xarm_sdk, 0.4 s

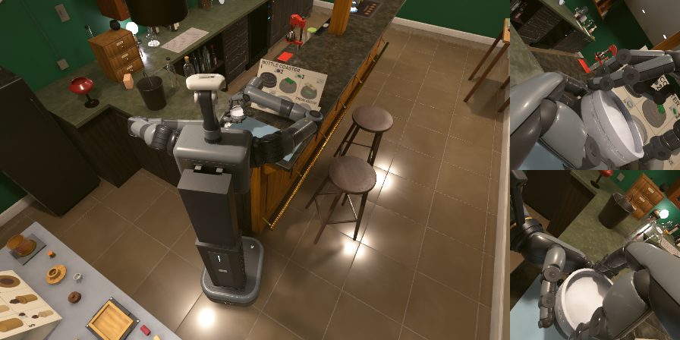R 548 10 138, 0 0 -100, 43 90 0, 86, tips 18 -2 124, 28 101 125, 6 100 125, -14 43 56. L 552 13 95, 32 -95 0, -94 -31 11, 64, tips 17 10 123, 28 -98 125, 6 -43 74, -13 -40 67. Base. Camera -642 -262 1131, 61 9 -78, 14 -99 0
right.set_servo_cartesian([548.1, 10.1, 138.1, 179.9, -0.3, 154.6])
right.set_gripper_position(760)
right.move_thumb(17.9, -1.8, 123.9)
right.move_index(28.5, 100.6, 125.2)
right.move_middle(5.6, 100.5, 125.0)
right.move_ring(-13.6, 43.1, 56.2)
left.set_servo_cartesian([552.5, 12.6, 95.5, 89.0, -83.5, 19.4])
left.set_gripper_position(564)
left.move_thumb(16.7, 9.5, 122.7)
left.move_index(28.3, -97.9, 125.0)
left.move_middle(5.6, -43.5, 74.5)
left.move_ring(-13.1, -40.2, 66.6)
base.move(0.0, 0.0, 0.0)

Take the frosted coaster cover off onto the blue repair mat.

right.set_servo_cartesian([547.9, 10.3, 137.7, 180.0, -0.3, 154.6])
right.set_gripper_position(630)
right.move_thumb(20.9, 44.2, 118.9)
right.move_index(27.5, 84.0, 128.2)
right.move_middle(4.6, 79.9, 124.1)
right.move_ring(-13.5, 43.2, 56.2)
left.set_servo_cartesian([552.0, 12.3, 96.1, 90.2, -83.5, 18.2])
left.set_gripper_position(399)
left.move_thumb(18.8, -39.2, 124.3)
left.move_index(24.1, -50.7, 119.9)
left.move_middle(5.6, -43.7, 70.8)
left.move_ring(-13.2, -40.2, 61.4)
